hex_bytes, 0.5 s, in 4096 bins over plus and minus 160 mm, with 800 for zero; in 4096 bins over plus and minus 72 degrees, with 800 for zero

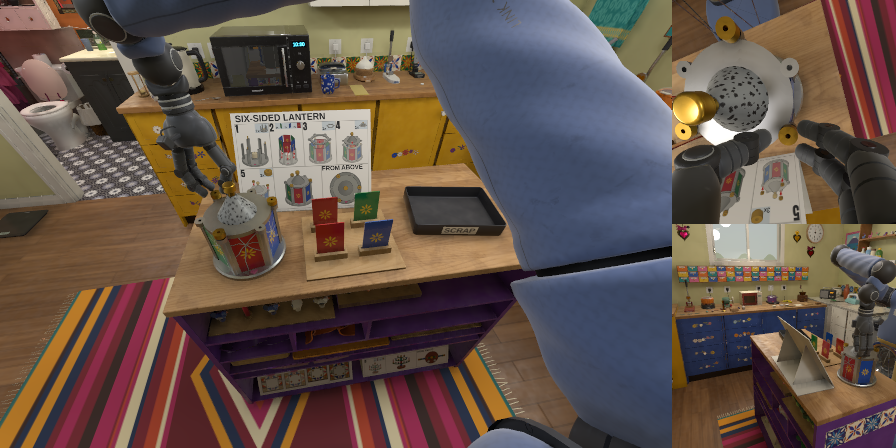R -301 372 534, 10 99 -7, -97 11 22, 28, tips 0 -26 176, 15 25 178, -15 25 178. Camera 555, 0 68 73, 100 0 0

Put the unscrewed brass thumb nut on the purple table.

8118178AD7F6807CEBD10800800800800800800800800800
